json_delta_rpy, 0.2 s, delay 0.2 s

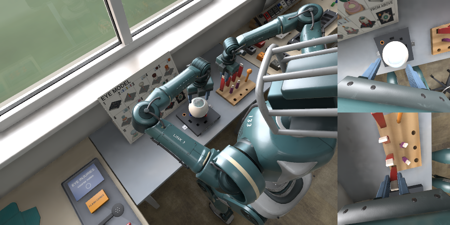R 427 -211 122, -1 1 -100, -100 0 1, 21. L 393 14 183, 0 0 -100, -48 -88 -1, 68. Base. Camera 15 417 970, 45 -27 -85, -63 -77 -9

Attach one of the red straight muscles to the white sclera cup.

{"right": {"position": {"x": -8.8, "y": 42.5, "z": 3.2}, "rotation": {"roll": 0.1, "pitch": -0.1, "yaw": 0.4}, "grip": 0.09}, "left": {"position": {"x": -12.1, "y": 50.8, "z": 4.7}, "grip": 0.91}}
